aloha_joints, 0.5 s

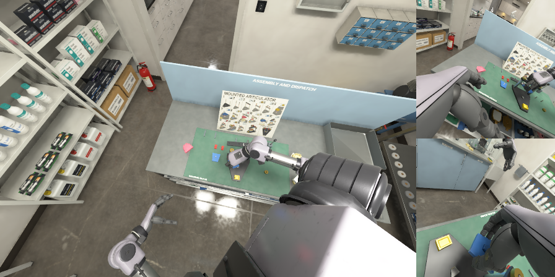R joints -38 34 119 60 -55 -61, 215 -295 131, 0 2 -100, 45 89 1, 41, tips 15 10 125, 22 65 125, 5 68 125, -12 43 56, -28 40 51. L joints -14 6 120 60 -90 8, 298 93 244, -50 -67 -55, -86 47 21, 96, tips 15 12 123, 26 -105 124, 5 -106 125, -16 -106 122, -40 -102 103. Torso joints 752. Base. Head -48 66. Camera 200 -44 962, 27 -30 -91, -74 -67 0
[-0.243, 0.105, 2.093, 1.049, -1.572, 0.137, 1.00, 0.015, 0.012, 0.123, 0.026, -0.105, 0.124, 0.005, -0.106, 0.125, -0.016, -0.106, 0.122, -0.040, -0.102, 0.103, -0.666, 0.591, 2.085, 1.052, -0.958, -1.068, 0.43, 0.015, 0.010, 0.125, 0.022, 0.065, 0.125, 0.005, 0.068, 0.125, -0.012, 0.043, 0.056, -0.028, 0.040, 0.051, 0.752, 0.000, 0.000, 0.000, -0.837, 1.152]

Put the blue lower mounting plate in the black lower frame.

[-0.244, 0.102, 2.093, 1.046, -1.573, 0.136, 1.00, 0.015, 0.012, 0.123, 0.026, -0.105, 0.124, 0.005, -0.106, 0.125, -0.016, -0.106, 0.122, -0.040, -0.102, 0.103, -0.749, 0.418, 1.882, 0.861, -0.549, -0.805, 0.27, 0.016, 0.027, 0.123, 0.021, 0.058, 0.123, 0.005, 0.060, 0.122, -0.012, 0.043, 0.056, -0.027, 0.040, 0.051, 0.752, 0.000, 0.000, 0.000, -0.837, 1.152]
